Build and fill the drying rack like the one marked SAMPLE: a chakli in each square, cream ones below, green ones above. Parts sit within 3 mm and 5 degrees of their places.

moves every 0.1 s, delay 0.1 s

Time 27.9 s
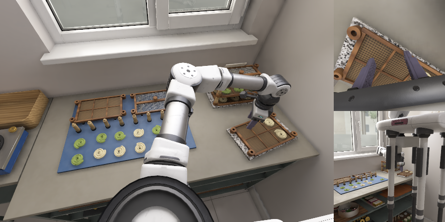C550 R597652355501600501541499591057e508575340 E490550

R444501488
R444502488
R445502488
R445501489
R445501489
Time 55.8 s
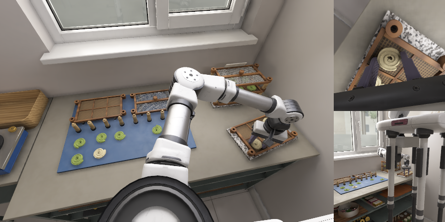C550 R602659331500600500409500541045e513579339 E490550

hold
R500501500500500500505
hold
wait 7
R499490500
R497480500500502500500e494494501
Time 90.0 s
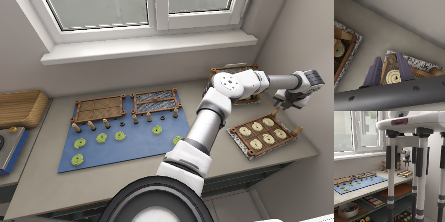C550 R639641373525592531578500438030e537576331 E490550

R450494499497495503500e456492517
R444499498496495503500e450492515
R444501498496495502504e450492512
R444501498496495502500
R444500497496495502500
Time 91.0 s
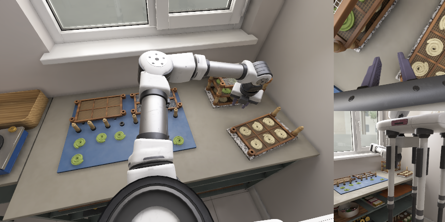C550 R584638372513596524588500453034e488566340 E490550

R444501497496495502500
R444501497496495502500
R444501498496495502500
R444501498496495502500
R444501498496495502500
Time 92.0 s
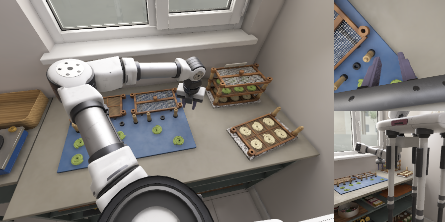C550 R523638370504599512595500469034e442562321 E490550

R445500498496495502500
R444501498496495501500
R444501498496495501500
R448503498496495501500
R453506498496495501500
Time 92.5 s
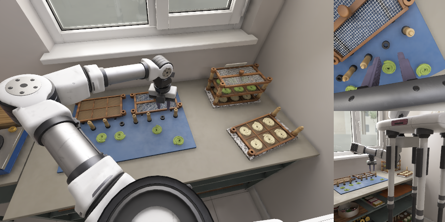C550 R494638369501600505598500478034e427561306 E490550

R465509498497496501500
R478510498498498501500
R490507499499499501500
hold
hold
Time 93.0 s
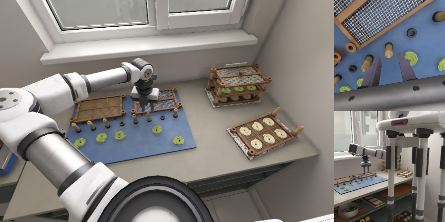C550 R477642368500600500599500484034e421563299 E490550

hold
hold
R500508500
R500517500
R500525500
R500526500
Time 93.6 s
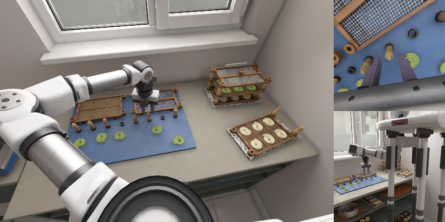C550 R477646368500600500599500484034e421565300 E490550

R500523500
R500516500
R500509500
hold
hold
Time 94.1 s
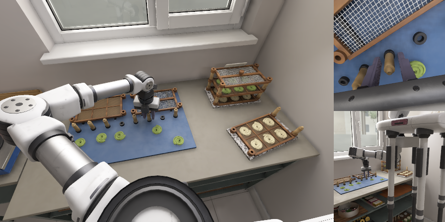C550 R477656368500600500599500484034e421570301 E490550

R501499500500500500478
hold
R500500500
hold
hold
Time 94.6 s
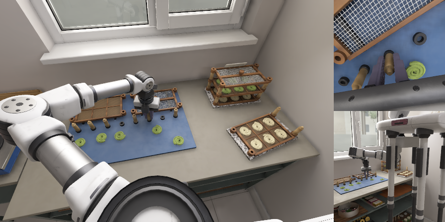C550 R477656368500600500599500484017e421570301 E490550

hold
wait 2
R500491500
R501482499
R507481497
R516487493
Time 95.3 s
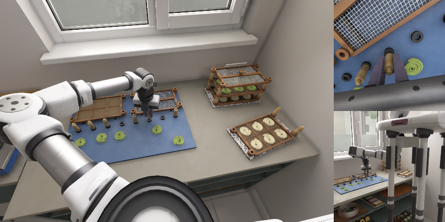C550 R478651368500600500599500484017e421568301 E490550

R530491488
R542494483
R549496480
R550498480499500499500
R551498480
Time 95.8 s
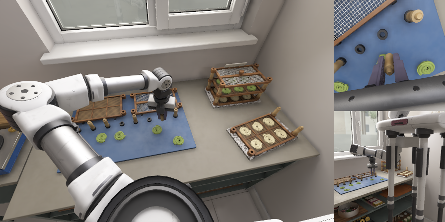C550 R497647360500600500599501484017e426565306 E490550

R551498479
R551498479500500500500
R550498479
R551499479
R551499480
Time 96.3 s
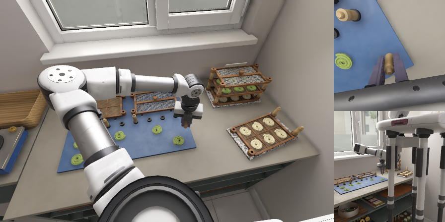C550 R524646349500600500599500484017e439564319 E490550

R551499480
R550498479
R550498479
R551498479
R551498480
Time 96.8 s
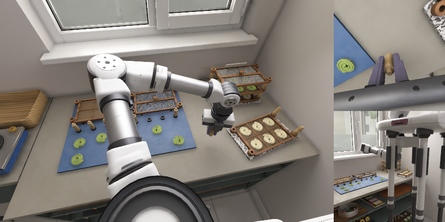C550 R552646337500600500599500484017e461565333 E490550

R550499480
R550499480
R550498480
R549498480
R544499482
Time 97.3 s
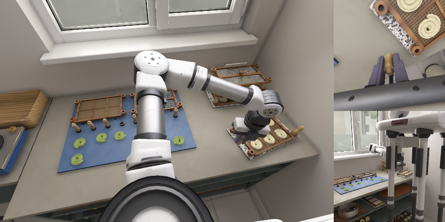C550 R579645326500600500599500484017e488566340 E490550

R533499487
R522499491
R511499496500500500500
hold
hold
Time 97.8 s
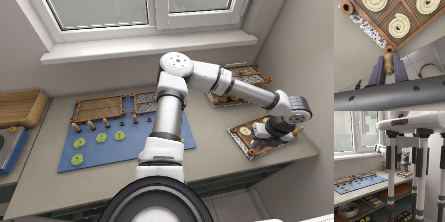C550 R592644320500600500599500484017e504567340 E490550

hold
R500508500
R501515501
R501516501
R500512500
R500510499
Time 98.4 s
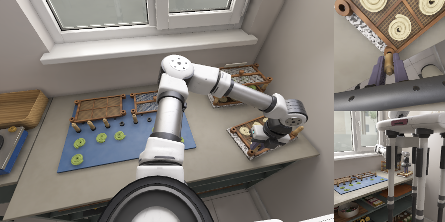C550 R592649321500600500599500484017e505570340 E490550

R500508500
R500505501
hold
hold
R500500500500500500513
hold
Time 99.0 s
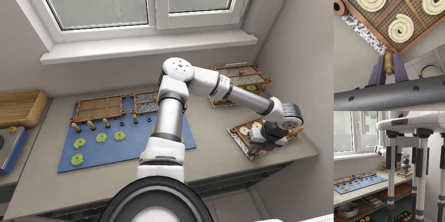C550 R592653321500600500599500484017e505572340 E490550

hold
hold
hold
hold
R499490500
R499480500
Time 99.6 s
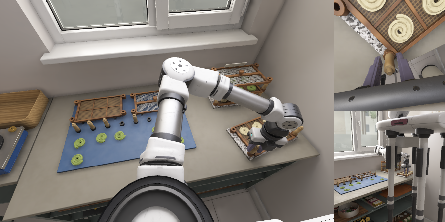C550 R592653321500600500599500484030e505572340 E490550

R500474500
R499473500
R492472503500499500500
R482473506500498500500
R468481510500497500500
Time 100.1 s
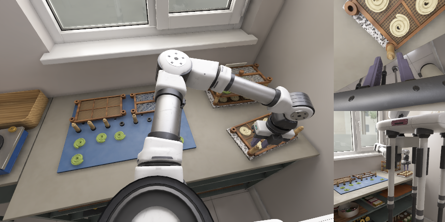C550 R590640321500600500599500485030e502565340 E490550

R455490515500497500504
R448498517500497500500
R447501517500497500500
R447501517500497501500
R446501518500498501500
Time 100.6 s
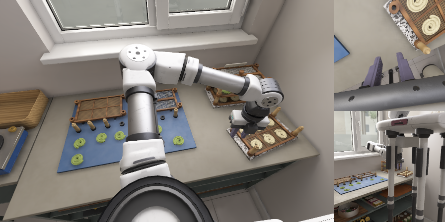C550 R567634329501600500600499490034e477561337 E490550

R446502518500498500500
R446502517500497500500
R447502517500497501500
R447502518500497501500
R447502518500497500500
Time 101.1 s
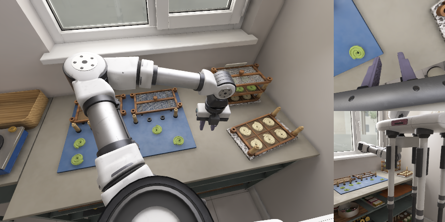C550 R539635339500600500600500495034e449560326 E490550

R446501517500497500500
R446501517500497500500
R447502517500497501500
R447502518500497501500
R447502518500497500500
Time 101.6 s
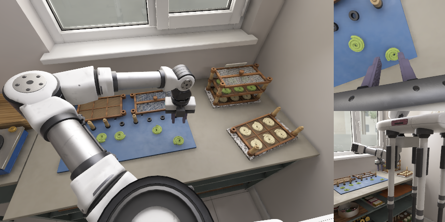C550 R510636348500600500600500500034e429561309 E490550

R446502517500497500500
R446501517500497500500
R446501518500497501500
R447503518500497501500
R450506517
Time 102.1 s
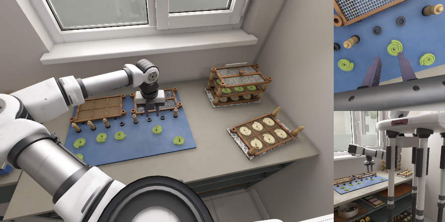C550 R481637358501600500600499506034e418563293 E490550

R455509515500498500500
R467511511500497500500
R480512507
R491508503
hold
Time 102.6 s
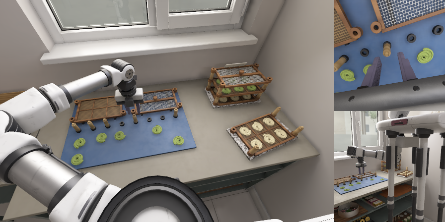C550 R461642365501600499599499510034e414567288 E490550

hold
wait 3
R501500500
hold
hold
hold
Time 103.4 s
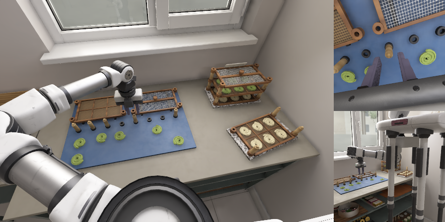C550 R460642365500600500599500510034e414567288 E490550

R500508499
R500517499
R500525500
R500527501
R500522500
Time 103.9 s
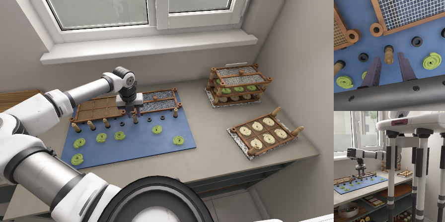C550 R460650365500600500599500510034e414571289 E490550

R500515500
R500508500
hold
hold
R500500500501500500478
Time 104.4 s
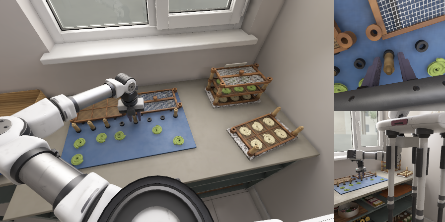C550 R460656365500600500599500510034e414574290 E490550

hold
hold
hold
hold
hold
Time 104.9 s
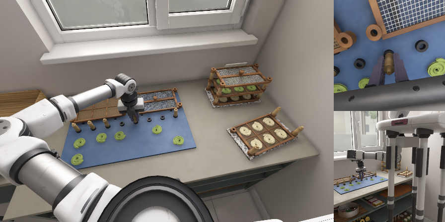C550 R460656365500600500599500510017e414574289 E490550

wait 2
R500490500
R501482500
R507482499
R516487498
R531491496499500500500
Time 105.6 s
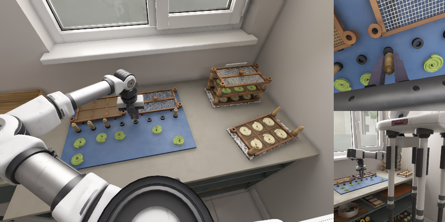C550 R461650365500600501599500510017e414571289 E490550

R544494495
R551496494
R553497494e515502526
R553498493
R554499493
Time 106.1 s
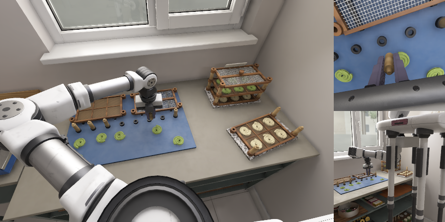C550 R484647362500600500599500510017e420570299 E490550

R554499494
R554498494
R553498493
R553499493
R554499494500500500500
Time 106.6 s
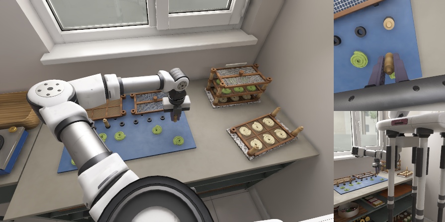C550 R513647358500600500599500510017e434570316 E490550

R554498494
R553498494
R553498493
R553498494
R554498494
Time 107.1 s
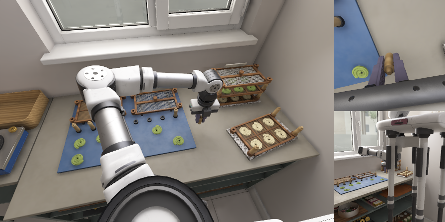C550 R541646354500600500599500510017e455571331 E490550

R554499494
R553499494
R550498494
R546498494
R535499496
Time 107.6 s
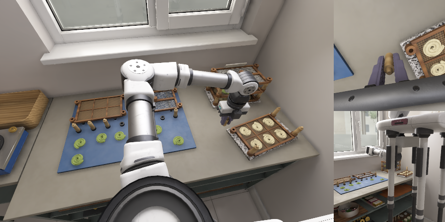C550 R570645351500600500599500510017e480572339 E490550

R523499498
R511500499
hold
R500500500
hold
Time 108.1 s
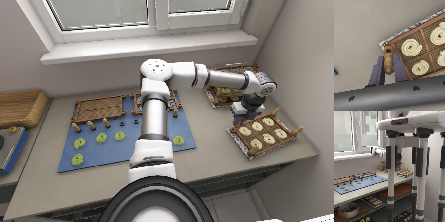C550 R581645349500600500599500510017e491573341 E490550

R500501500
R499508500
R499515499
R499516499
R500513500
R500510500
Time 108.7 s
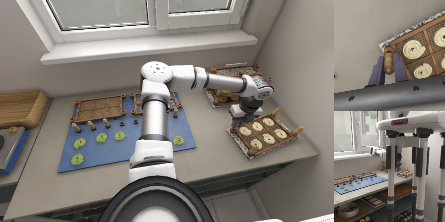C550 R581650349500600500599500510017e491575341 E490550

R500508500
R500505500
hold
hold
R500500500500500500513
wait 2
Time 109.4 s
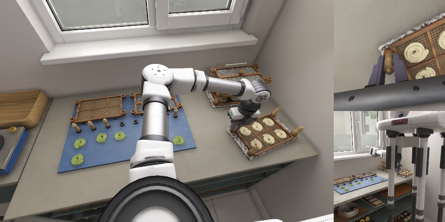C550 R581653349500600500599500510017e491577341 E490550

hold
hold
hold
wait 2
R500491500
R500481500
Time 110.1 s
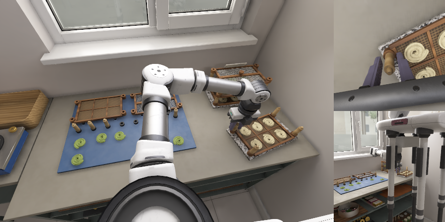C550 R581653349500600500599500510030e491577341 E490550

R499475500
R496474501
R485473502
R472472504500499500500
R459479506
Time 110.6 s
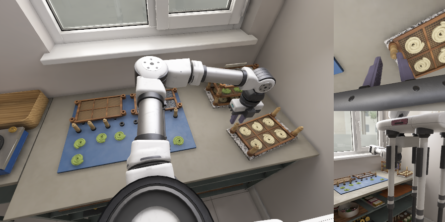C550 R578641349500600500599500510030e487570340 E490550

R451488507
R447496508
R446500507500499501540e451502484
R446502507500499501540e454503482
R446503507500499500540
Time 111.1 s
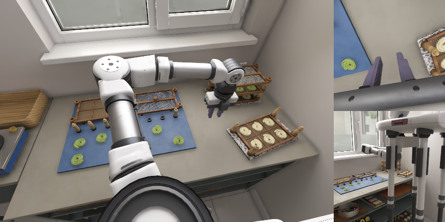C550 R549635354500600500599500512030e463566334 E490550

R446503508500499500540
R446502508499499500540
R446502508499499500527
R446502507
R446502507
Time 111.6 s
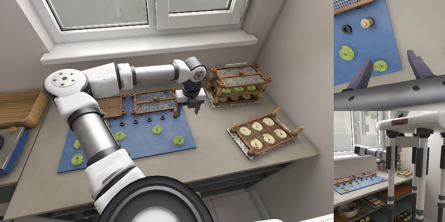C550 R520636358501600500599499514070e440567321 E490550

R446502508
R446503508500499501500
R446503507
R447502507
R446502508500499500500
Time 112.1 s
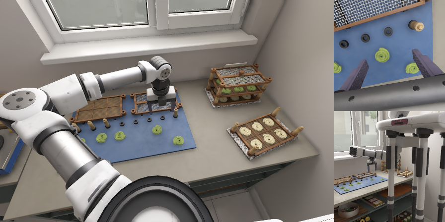C550 R491637363500600500599500514090e424568305 E490550

R446502508
R446502507
R446502507
R446502508501499501500
R447503508
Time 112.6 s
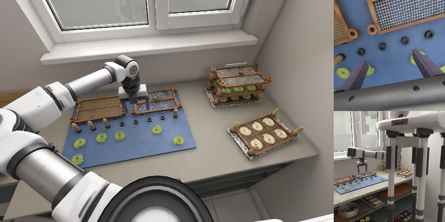C550 R462638367500600500599500515090e415570291 E490550

R447503508500499500500
R446505508
R446508508500499500500
R448511507
R449514507500499501500
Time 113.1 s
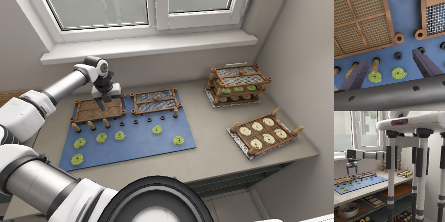C550 R434641371501600500599499517090e412572284 E490550

R452518507
R458520506501499501500
R470518504
R482514503
R492508502
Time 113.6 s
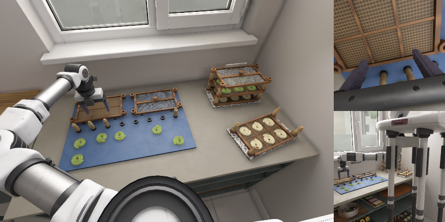C550 R413650374500600500598500518090e412578284 E490550

hold
hold
hold
R500506500
R500513499
R501515499
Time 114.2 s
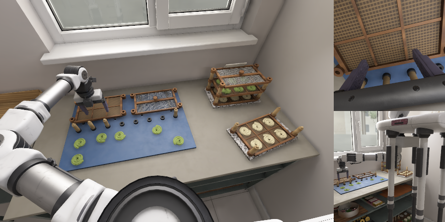C550 R411653375500600500598500518090e412580284 E490550

R501512500
hold
R500502500
hold
R500500500500500500479
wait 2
